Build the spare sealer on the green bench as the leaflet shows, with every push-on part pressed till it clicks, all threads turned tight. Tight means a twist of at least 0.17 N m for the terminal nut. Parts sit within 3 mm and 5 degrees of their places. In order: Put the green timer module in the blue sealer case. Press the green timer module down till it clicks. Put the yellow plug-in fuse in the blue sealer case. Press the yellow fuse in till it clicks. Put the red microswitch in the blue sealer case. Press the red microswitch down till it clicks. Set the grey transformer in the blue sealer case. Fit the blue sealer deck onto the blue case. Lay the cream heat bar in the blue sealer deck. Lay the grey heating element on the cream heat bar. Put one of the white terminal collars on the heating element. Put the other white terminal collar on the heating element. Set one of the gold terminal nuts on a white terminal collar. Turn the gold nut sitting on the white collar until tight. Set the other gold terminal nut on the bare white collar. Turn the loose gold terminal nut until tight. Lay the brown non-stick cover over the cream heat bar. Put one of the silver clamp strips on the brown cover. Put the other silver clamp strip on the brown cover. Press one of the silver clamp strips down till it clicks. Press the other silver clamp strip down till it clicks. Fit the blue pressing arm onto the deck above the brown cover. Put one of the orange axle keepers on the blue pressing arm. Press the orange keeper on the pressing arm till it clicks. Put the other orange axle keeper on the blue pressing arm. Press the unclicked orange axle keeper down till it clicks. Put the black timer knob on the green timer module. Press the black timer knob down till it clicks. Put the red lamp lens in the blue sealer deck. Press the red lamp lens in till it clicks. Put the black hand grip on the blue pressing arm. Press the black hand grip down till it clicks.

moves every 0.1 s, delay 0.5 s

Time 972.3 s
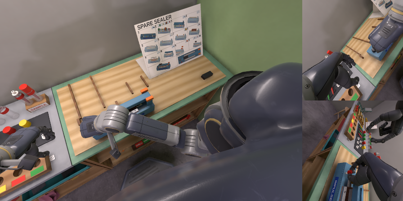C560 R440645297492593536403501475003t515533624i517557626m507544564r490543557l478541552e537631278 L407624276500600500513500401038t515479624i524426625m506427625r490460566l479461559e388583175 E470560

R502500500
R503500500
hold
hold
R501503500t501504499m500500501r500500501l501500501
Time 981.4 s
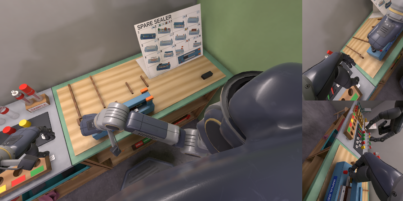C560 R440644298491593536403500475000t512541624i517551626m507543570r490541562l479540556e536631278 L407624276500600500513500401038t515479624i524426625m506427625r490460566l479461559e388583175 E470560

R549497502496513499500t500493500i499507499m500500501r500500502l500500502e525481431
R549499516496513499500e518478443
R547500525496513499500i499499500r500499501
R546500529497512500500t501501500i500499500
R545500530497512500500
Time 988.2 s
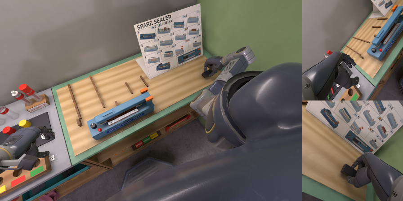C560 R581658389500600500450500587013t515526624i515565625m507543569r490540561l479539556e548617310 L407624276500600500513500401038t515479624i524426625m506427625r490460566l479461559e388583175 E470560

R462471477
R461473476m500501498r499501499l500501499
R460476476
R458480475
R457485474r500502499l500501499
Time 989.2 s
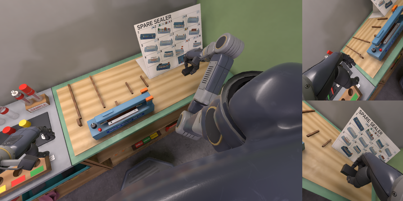C560 R541628365501600500451500587014t515526624i515565625m507544563r490542557l478541551e534627293 L407624276500600500513500401038t515479624i524426625m506427625r490460566l479461559e388583175 E470560

R455500473
R456500473
R456500474
R456499474
R456499473
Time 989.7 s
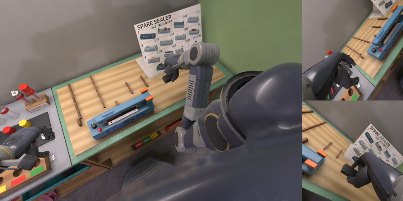C560 R516625351501600500451500587014t515526624i515565625m507544563r490543556l478542551e532631280 L407624276500600500513500401038t515479624i524426625m506427625r490460566l479461559e388583175 E470560

R456500473
R456501474500500501500
R457501474
R458503475
R460506476
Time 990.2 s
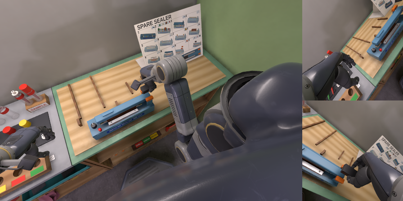C560 R491625337501600500451500587014t515526624i515565625m507544563r490543556l478542551e533631274 L407624276500600500513500401038t515479624i524426625m506427625r490460566l479461559e388583175 E470560

R462508476
R467510479
R473511483
R482508488
R493503495
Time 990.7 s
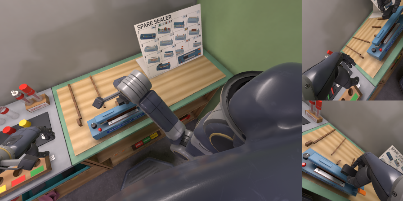C560 R467626323500600500451500587014t515526624i515565625m507544563r490543556l478542551e528631277 L407624276500600500513500401038t515479624i524426625m506427625r490460566l479461559e388583175 E470560

hold
hold
hold
hold
R502499500
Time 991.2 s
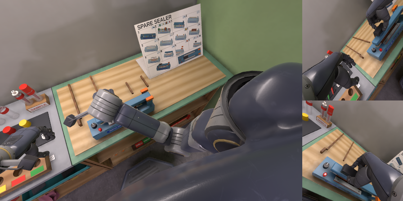C560 R450631313500600500451500587014t515526624i515565625m507544563r490543556l478542551e522629279 L407624276500600500513500401038t515479624i524426625m506427625r490460566l479461559e388583175 E470560

R503499500
hold
hold
hold
R501504501500499499500
R501508501499498499500
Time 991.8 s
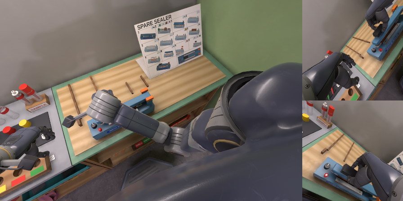C560 R449631313500600500451500587014t515526624i515565625m507544563r490543556l478542551e522629279 L407624276500600500513500401038t515479624i524426625m506427625r490460566l479461559e388583175 E470560

R501508501
R501506500
hold
hold
Rt500510498i502489497
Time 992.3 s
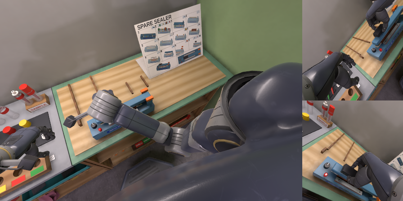C560 R450632313501600500450501586014t515526624i515565625m507544563r490543556l478542551e523630279 L407624276500600500513500401038t515479624i524426625m506427625r490460566l479461559e388583175 E470560

hold
R501500500
R501501500
R502502499
hold
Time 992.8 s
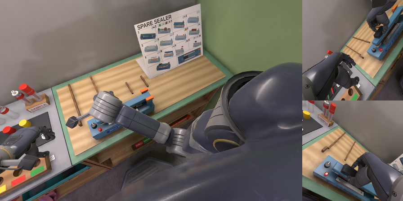C560 R450634313501600499449501586014t515526624i515565625m507544563r490543556l478542551e524630278 L407624276500600500513500401038t515479624i524426625m506427625r490460566l479461559e388583175 E470560

hold
hold
R501500500t500505499i501495499
Rt500501500i500499500
Rt500498500i500502500
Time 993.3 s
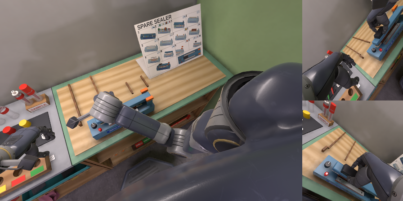C560 R450635313501600499449501586014t515526624i515565625m507544563r490543556l478542551e524630278 L407624276500600500513500401038t515479624i524426625m506427625r490460566l479461559e388583175 E470560

Rt500497500i500503500
Rt500497500i500503500
hold
Rt500499500i500503500m500499505r500499502l500499501
Rm500499506r500498506l501498505
Rm499500506r500498504l500498504
Rm499500506r500499507l501499506
R501496500m499500505r500499505l500499504
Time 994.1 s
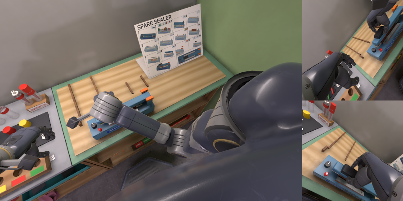C560 R450635313501600499449501586019t515523624i515569625m507544563r490543556l478542551e525630278 L407624276500600500513500401038t515479624i524426625m506427625r490460566l479461559e388583175 E470560

R501490500m500500502r500499505l501499504
R501485499m500500502r500500502l500500502
R502485499501500501500m500500502r500500501
R501489500
R501495500
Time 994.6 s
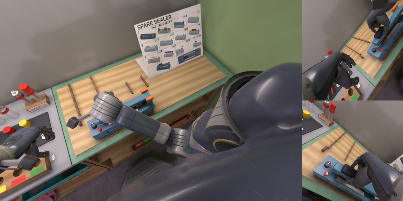C560 R450635313501600499449501586020t515522624i515571625m506543571r490541562l478539556e525630278 L407624276500600500513500401038t515479624i524426625m506427625r490460566l479461559e388583175 E470560

hold
hold
Rt500508500i500492500
Rt500512500i500488500
Rt500512500i500488500
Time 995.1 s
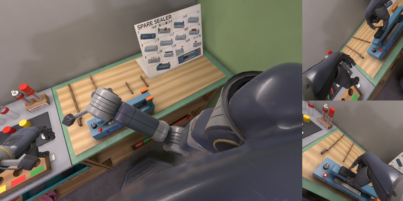C560 R450629313500600500449500586020t515522624i515571625m506543574r490540566l478539559e521629280 L407624276500600500513500401038t515479624i524426625m506427625r490460566l479461559e388583175 E470560

Rt500502499i500497499
Rt501506498i501493498m500500498r500500499l501500499
Rt500501500i500499500m500501500r500500501l501500500
Rt501503500i501496500m500500499r500500499
Rt501505499i501494498m500500498r500500497l500500498
Rt500501501i500500501m500500501r499500500l500500501
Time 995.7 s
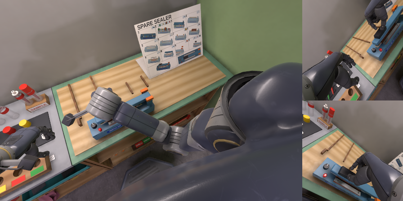C560 R450629313500600500449500586003t515533624i515560626m506543574r490540566l478539559e521629280 L407624276500600500513500401038t515479624i524426625m506427625r490460566l479461559e388583175 E470560

Rt499500500i499500500m500500501r500500501l500500501
Rt500503499i500497499m500500499r500501500l500500499
Rt500500501i500501500m500500501r500500501l500500501
R502501499t500499501
R502505499
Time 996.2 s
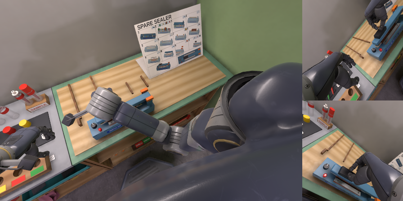C560 R450629313500600500449500586000t516537623i517554624m506544572r490540564l479539558e521629280 L407624276500600500513500401038t515479624i524426625m506427625r490460566l479461559e388583175 E470560

R502508499
R502509499
R503510499
R504516498
R504520498
R504522498
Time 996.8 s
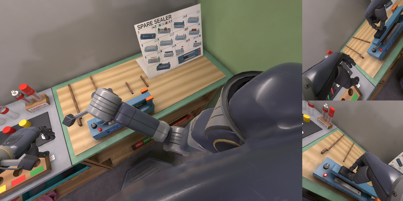C560 R450630313500600500449500586000t515536624i516557625m506544574r490540566l479539560e522629280 L407624276500600500513500401038t515479624i524426625m506427625r490460566l479461559e388583175 E470560

R504523499
R504523499t500498501
R503518500t500499501
R501508501t501503499i501495498m500500499r500500499l500500499
R500500502t501508498i501491497m500500497r500500497l501500497
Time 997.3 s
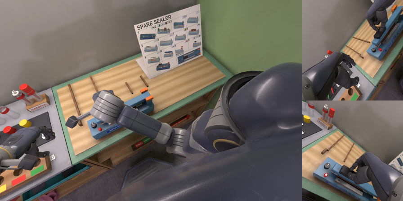C560 R449631314497600501449498586000t515537624i516558625m506544575r490540566l479539560e524630279 L407624276500600500513500401038t515479624i524426625m506427625r490460566l479461559e388583176 E470560

R500494502t501509497i501490497
R501491501m500500497r500500497
R502493499t499495502i499504502m500500502r500500502l500500502
Rm500500502r500500502l500500502
Rt500495501
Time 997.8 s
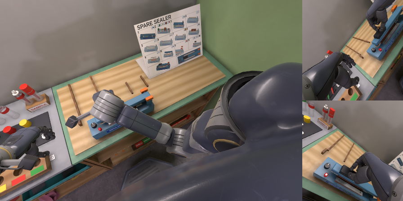C560 R450631313498600501449499586000t515538624i516558625m506544574r490540566l479539560e523630279 L407624276500600500513500401038t515479624i524426625m506427625r490460566l479461559e388583176 E470560

Ri500502500m500500501r500500501l500500501
R502493497t500492500i499508500
R505482492t500484500i499516500
R507477490t500481500i499519500
R507481491
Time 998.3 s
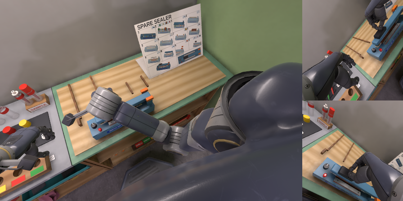C560 R450629313500600500449500586000t515538624i516555625m506544573r490540565l479539559e521629280 L407624276500600500513500401038t515479624i524426625m506427625r490460566l479461559e388583175 E470560

R505485493t500493500
R505486494
R504485494e488496500
R504485494e484497483
R504483494e478497465
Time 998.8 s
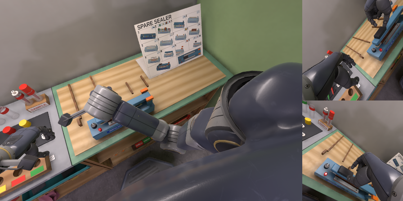C560 R451623311500600500449500586018t515524625i515570626m506544574r490540566l479539560e518628282 L407624276500600500513500401038t515479624i524426625m506427625r490460566l479461559e388583175 E470560

R505483492e477495458
R506486492e480493462
R505492495e489495477
hold
hold
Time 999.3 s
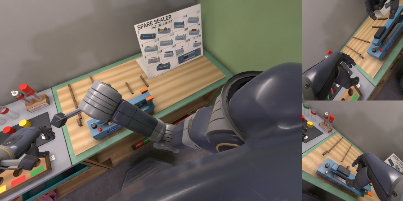C560 R453615307500600500449500586028t515517625i515577625m506544574r490540566l479539560e511626280 L407624276500600500513500401038t515479624i524426625m506427625r490460566l479461559e388583175 E470560

hold
hold
hold
hold
hold
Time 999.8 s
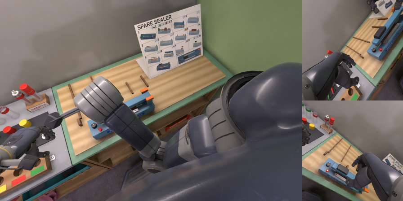C560 R455609305500600500449500586028t515517625i515577625m506544574r490540566l479539560e503624265 L407624276500600500513500401038t515479624i524426625m506427625r490460566l479461559e388583176 E470560

hold
hold
hold
hold
hold
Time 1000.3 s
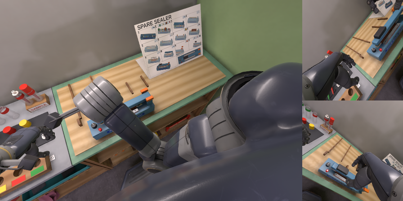C560 R455609305500600500449500586028t515517625i515577625m506544574r490540566l479539560e503624265 L407624276500600500513500401038t515479624i524426625m506427625r490460566l479461559e388583175 E470560

hold
hold
hold
hold
hold
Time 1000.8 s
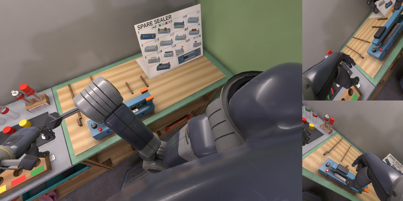C560 R455609305500600500449500586028t515517625i515577625m506544574r490540566l479539560e503624265 L407624276500600500513500401038t515479624i524426625m506427625r490460566l479461559e388583175 E470560

done
